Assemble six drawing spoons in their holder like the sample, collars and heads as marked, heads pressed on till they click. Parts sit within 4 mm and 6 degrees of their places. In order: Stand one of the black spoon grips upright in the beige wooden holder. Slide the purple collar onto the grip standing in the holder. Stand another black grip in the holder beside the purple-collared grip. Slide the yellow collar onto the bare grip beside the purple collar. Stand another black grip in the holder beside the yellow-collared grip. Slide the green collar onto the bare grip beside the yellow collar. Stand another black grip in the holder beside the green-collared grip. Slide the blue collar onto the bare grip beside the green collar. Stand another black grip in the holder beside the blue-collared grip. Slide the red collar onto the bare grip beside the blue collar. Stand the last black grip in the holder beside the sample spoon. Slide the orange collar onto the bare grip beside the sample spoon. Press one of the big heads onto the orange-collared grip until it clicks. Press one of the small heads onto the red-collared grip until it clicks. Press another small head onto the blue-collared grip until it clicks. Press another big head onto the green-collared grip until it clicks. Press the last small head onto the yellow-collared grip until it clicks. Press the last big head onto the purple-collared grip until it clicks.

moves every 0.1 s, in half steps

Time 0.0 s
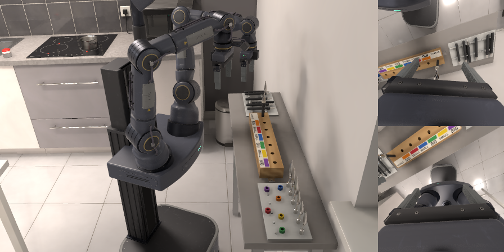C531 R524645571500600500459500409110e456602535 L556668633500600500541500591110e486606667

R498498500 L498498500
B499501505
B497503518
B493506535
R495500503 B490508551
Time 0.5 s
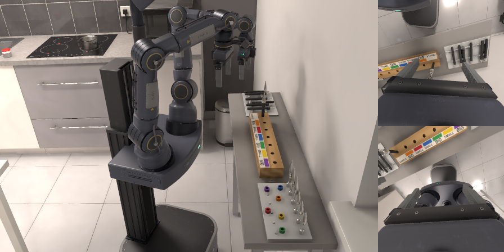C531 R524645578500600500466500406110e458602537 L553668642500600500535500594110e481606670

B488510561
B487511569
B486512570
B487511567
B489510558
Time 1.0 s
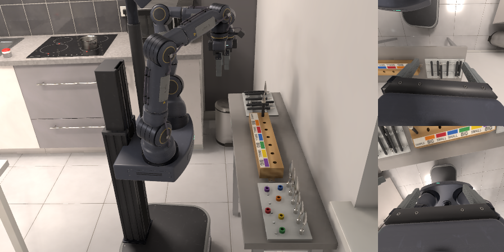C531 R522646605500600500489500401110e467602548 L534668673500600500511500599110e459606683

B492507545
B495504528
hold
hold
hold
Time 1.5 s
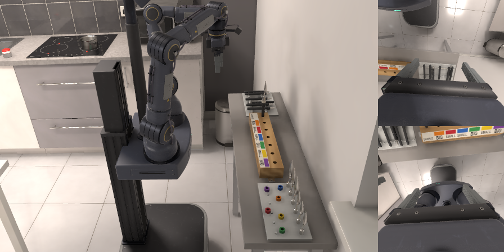C531 R520646611500600500496500400110e471602553 L528668680500600500504500600110e450606686

hold
hold
hold
hold
R503494486498504498460 L507492493500500500460
R508494469499506496460 L521490488500500500460
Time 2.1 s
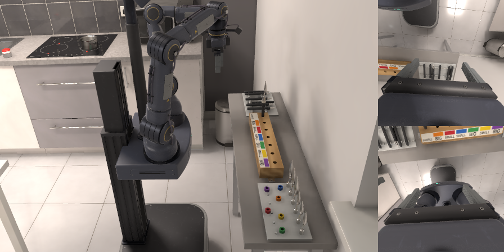C531 R521645610500600500495500400110e470602552 L529667680500600500504500600110e451606686

R520512441498512491460 L544512476500500500460
R526534420495516487500 L564538466500500500460
R531548406493520484460 L576556458500500500460
R531554406495520487460 L576562458500500498460
R531556406495520487460 L576566458500500498460
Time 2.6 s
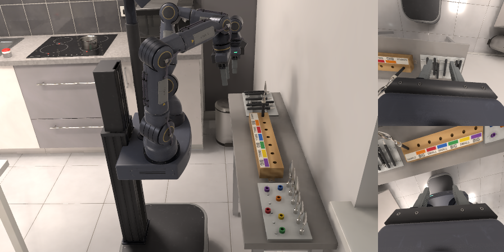C531 R529656588511599495479497402052e465603541 L547679671500600500504500600035e469606687

R531558408493520484468 L575566460
R531558408493520484500 L577566461
R531558408493520484500 L577566463
R531558408493520484500 L579564463
R530558410493520484500 L581562463
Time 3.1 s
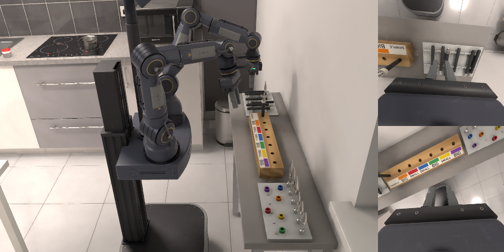C531 R538671565523596485461496408027e459604532 L568696661499600500504500600017e494612683

R531560408493520484500 L582562466
R530558412495520485500 L580562467
R530558412495520487500 L582562468
R530558410493520486500 L577558473
R530558410493520484500 L557548481
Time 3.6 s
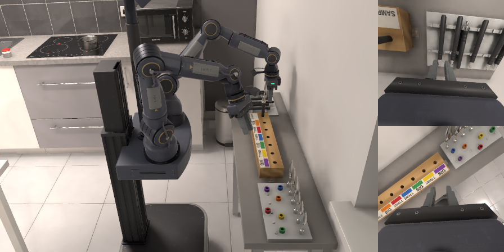C531 R547687541531592475444497417027e459605531 L589713653499600500504500600017e518626676

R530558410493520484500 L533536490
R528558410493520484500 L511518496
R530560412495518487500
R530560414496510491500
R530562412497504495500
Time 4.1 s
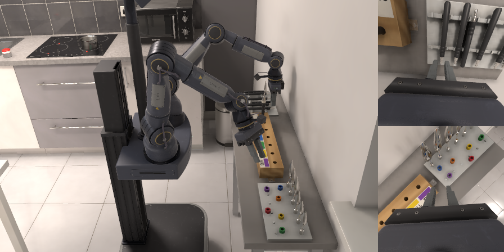C531 R555704518537587467433500426027e470604535 L592716652500600500504500600017e522629674

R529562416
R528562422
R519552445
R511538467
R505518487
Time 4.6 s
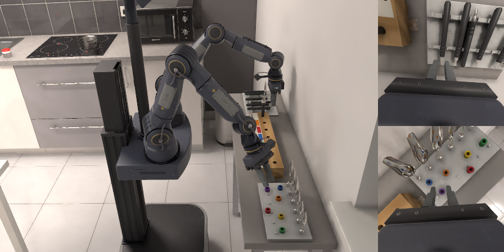C531 R560717503537587466433500426027e486609536 L592716652500600500504500600017e522629674

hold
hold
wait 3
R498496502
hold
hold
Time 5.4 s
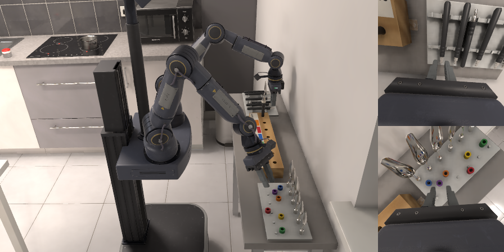C531 R560717503537586466433500426027e487609536 L592716652500600500504500600017e522629674

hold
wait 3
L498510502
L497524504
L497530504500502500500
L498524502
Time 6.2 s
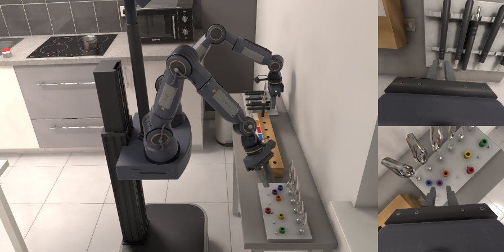C531 R560717503537586466433500426027e487609536 L592721652500600500505500600017e523631675

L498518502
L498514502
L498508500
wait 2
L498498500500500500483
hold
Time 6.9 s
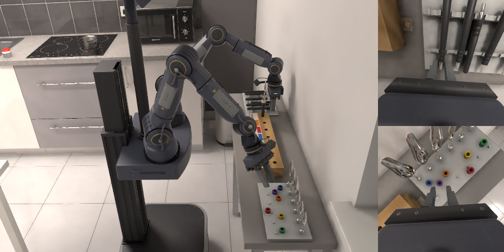C531 R560717503537586466433500426027e487609536 L592724652500600500505500600017e524632675

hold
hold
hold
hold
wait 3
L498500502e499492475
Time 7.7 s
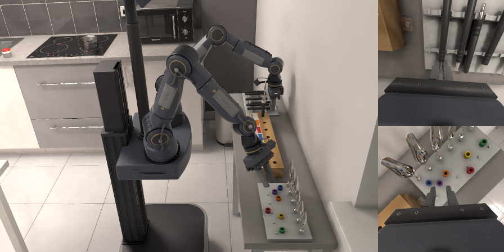C531 R560717503537586466433500426027e487609536 L592724652500600500505500600008e524632675

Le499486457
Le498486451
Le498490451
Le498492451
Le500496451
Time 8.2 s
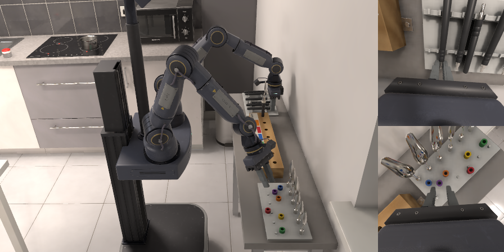C531 R560717503537586466433500426027e487609536 L592724652500600500505500600008e523628663

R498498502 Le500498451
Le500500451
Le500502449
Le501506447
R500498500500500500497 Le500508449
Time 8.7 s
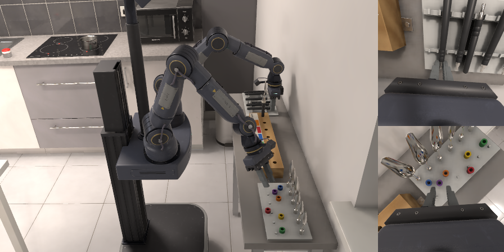C531 R560717503537587466433500426027e487609537 L592724652500600500505500600008e522628650

R507492495 L498486500
R517486487 L498470500
R524494482 L483456494497502493500
R527508479 L465450483493506484500
R519510486 L444444466490510478500
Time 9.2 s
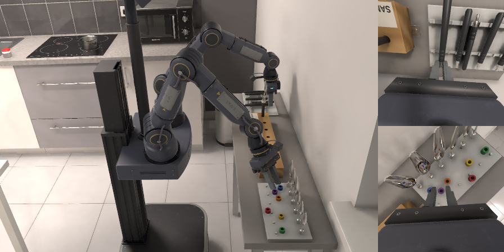C531 R566717499537587466433500426024e490611535 L587715650508600497508503600008e515622648

R507504495 L428440453489510475500
L422440443487512473500
L422440439486512471500
L424442434486514471500
L428444430486512471500
